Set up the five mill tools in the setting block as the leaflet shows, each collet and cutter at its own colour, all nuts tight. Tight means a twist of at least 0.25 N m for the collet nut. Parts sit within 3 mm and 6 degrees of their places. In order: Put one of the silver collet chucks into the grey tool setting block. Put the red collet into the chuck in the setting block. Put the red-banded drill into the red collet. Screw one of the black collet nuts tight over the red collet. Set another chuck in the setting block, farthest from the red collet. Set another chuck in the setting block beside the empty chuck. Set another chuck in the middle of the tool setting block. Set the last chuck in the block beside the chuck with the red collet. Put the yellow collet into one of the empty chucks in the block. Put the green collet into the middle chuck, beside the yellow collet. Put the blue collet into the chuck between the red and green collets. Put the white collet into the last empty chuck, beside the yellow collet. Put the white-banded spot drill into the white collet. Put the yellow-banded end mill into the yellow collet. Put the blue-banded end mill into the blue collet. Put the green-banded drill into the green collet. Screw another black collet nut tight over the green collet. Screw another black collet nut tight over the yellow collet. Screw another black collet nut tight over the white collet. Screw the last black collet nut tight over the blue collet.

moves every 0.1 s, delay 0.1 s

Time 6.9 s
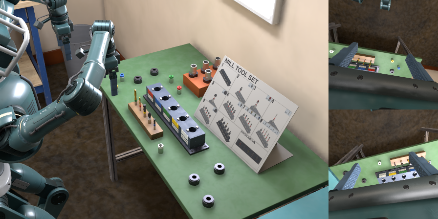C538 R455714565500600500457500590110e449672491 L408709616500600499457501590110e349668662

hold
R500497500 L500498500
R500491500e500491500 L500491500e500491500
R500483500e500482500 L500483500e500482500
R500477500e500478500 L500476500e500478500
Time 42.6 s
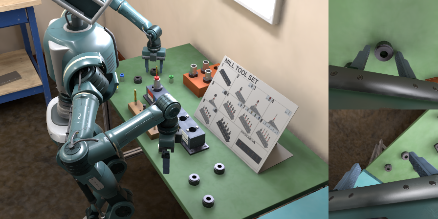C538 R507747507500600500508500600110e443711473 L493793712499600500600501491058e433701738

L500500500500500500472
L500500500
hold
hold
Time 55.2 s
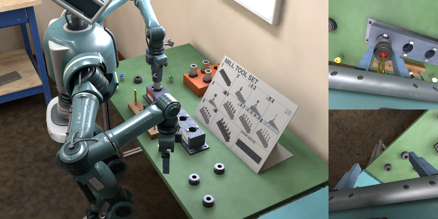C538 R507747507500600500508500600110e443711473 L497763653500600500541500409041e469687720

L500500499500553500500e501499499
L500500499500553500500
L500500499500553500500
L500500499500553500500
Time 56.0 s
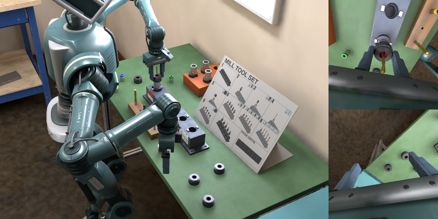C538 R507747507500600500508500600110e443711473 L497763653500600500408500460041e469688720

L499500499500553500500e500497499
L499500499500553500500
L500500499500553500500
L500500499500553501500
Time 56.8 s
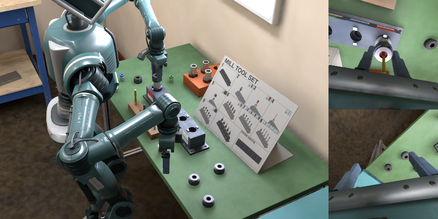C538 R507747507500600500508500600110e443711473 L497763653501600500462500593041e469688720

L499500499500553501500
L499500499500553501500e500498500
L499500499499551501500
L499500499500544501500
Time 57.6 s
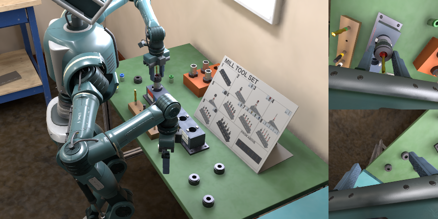C538 R507747507500600500508500600110e443711473 L497764653501600500579499561041e469689720

hold
L499500500500487501510
L499500500500472500509e501497498
L500500500500460500500
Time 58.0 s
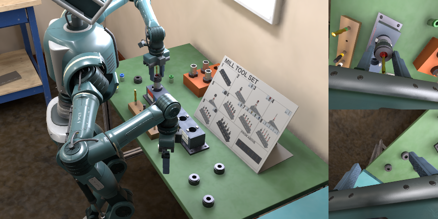C538 R507747507500600500508500600110e443711473 L497764653500600500575500566047e469689720

L500500500500452500500
L500500500500448500500
L500500500500448499500e500499500
L501500500500448499500
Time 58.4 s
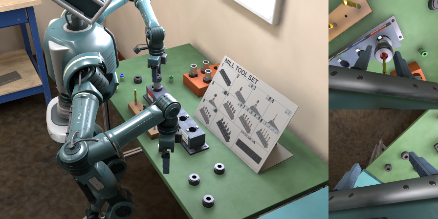C538 R507747507500600500508500600110e443711473 L497764653500600500517500599050e469689720

L501500500499448500500e499497500
L500500500499448500500
L500499500500448500500
L499500500500448500500
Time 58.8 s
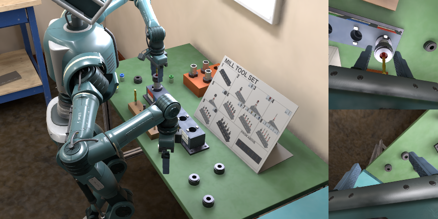C538 R507747507500600500508500600110e443711473 L497764653500600500442501582050e469688720

L500501500500448500500e500498500
L500500500500447500500
L500499500500448500500
L500500500500448500500
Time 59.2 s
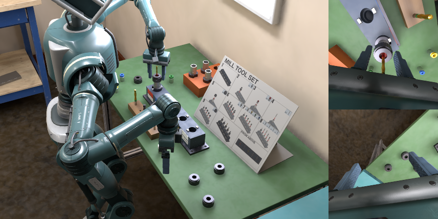C538 R507747507500600500508500600110e443711473 L497764653500600500401500516050e469688720

L500501500500448500500e501499499
L500500500500448500500
L500500500500447500500
L500500500500448500500
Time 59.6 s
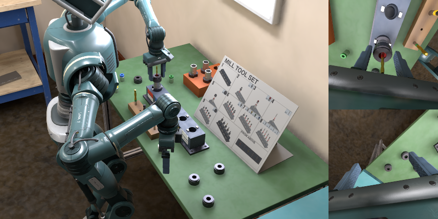C538 R507747507500600500508500600110e443711473 L497763653500600500419500442050e469688720

L500500500500448500500e500498499
L500500500500448500500
L500500500501448500500
L500500500501448500500e501499500
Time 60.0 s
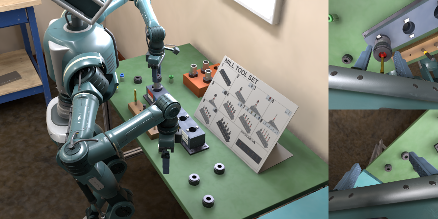C538 R507747507500600500508500600110e443711473 L497764653500600499484499401050e469688720

L500500500500448499500
L500500500500448499500
L500500500500449500500e500498500
L500500500500456500500
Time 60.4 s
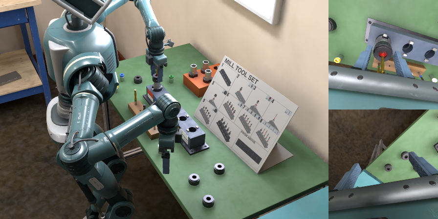C538 R507747507500600500508500600110e443711473 L497764653500600500559500419050e469688720

L500500500500469500480
L500500500500495500500
L500500500500521500500
L500500500500539500500
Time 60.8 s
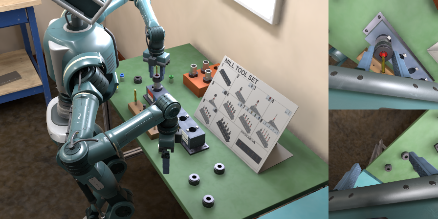C538 R507747507500600500508500600110e443711473 L497764653500600500587500450042e469688720

L500500500500548500500e500498499
L500500500500552500500
L500500499500553500500
L500500499500553500500
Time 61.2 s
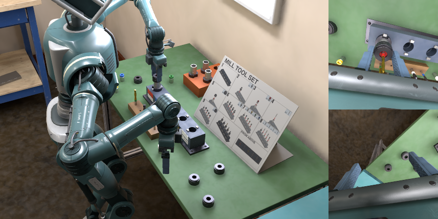C538 R507747507500600500508500600110e443711473 L497764653500600500537500407042e469688720

L500500499500553500500e501499499
L501500499500553500500
L501500499500553500500
L500500499500553500500
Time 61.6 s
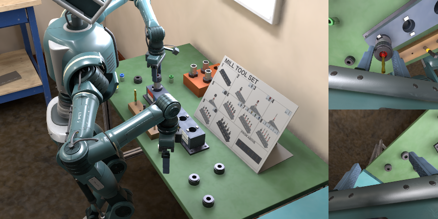C538 R507747507500600500508500600110e443711473 L497764653500600500459500409042e469688720

L500500498499553500500e500499499
L500500498499553501500
L500500498500553501500
L500500498500553500500
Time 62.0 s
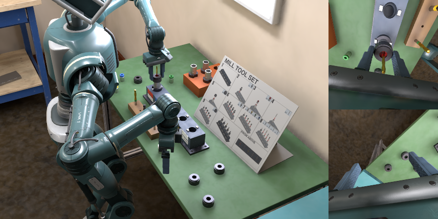C538 R507747507500600500508500600110e443711473 L497764653500600500406500465042e469688720

L500501499499553500500e500500499
L500501499499553501500
L499501498499552501500
L499500498499553500500
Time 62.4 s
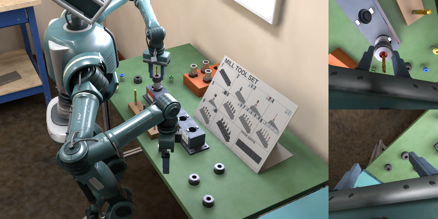C538 R507747507500600500508500600110e443711473 L497764653500600500409500542042e469688720

L499500498499553500500e499499501
L499500499500553501500
L499500499500553501500
L499500499500553501500e501499499
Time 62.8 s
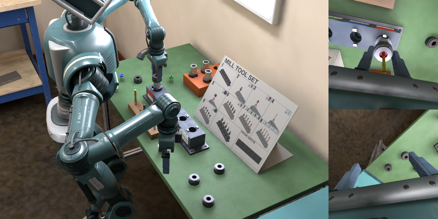C538 R507747507500600500508500600110e443711473 L497764653500600500466500594042e469688720

L499500499500553500500
L499500499500553501500
L499500499500551501500
L499500500499544501500e499499500
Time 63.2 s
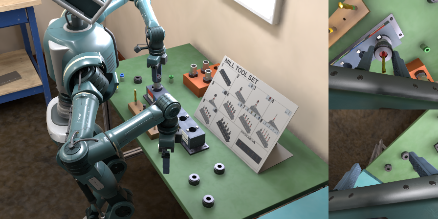C538 R507747507500600500508500600110e443711473 L497764653500600500544499590042e470688720

L499500500499534500500
L499500500500519500500
hold
L499500500
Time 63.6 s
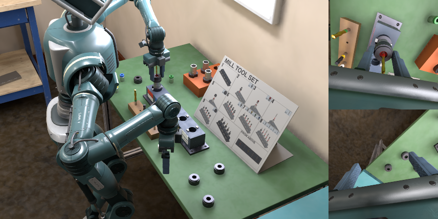C538 R507747507500600500508500600110e443711473 L497764653501600500582500557042e469688720

hold
L499500500500498500510
L499500500500487500509
L499500500500474500500
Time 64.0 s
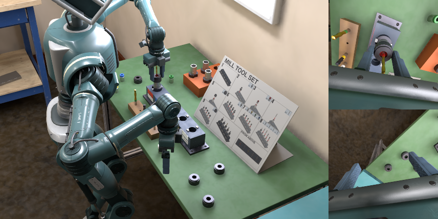C538 R507747507500600500508500600110e443711473 L497764653500600500582500557045e469688720

L500500500500461500500
L500500500500452500500e500498500
L501500500500448500500
L501500500500448500500
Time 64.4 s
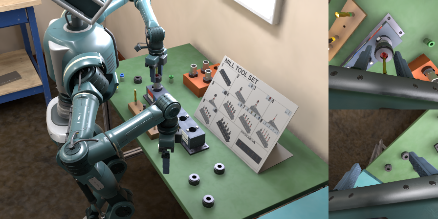C538 R507747507500600500508500600110e443711473 L497764653500600500541500591051e469688720

L500500500500448500500e500499500
L500500500500447499500
L500500500500448499500
L500500500499448500500e499499501
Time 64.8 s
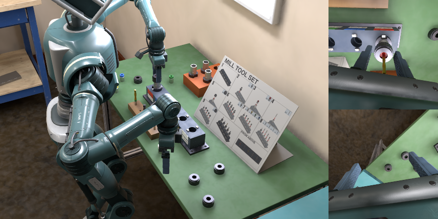C538 R507747507500600500508500600110e443711473 L497764653500600500464500593051e469688720

L500500500499448500500
L500500500500448500500
L500500500500448500500
L500500500500448500500e500497499
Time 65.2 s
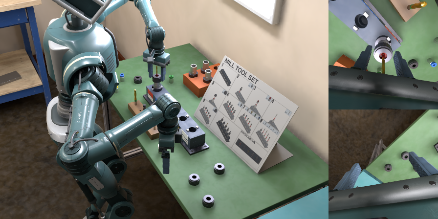C538 R507747507500600500508500600110e443711473 L497764653500600500408500540051e469688720

L500500500500447500500
L500500500500448500500
L500500500500448500500
L500500500500447500500e500499500
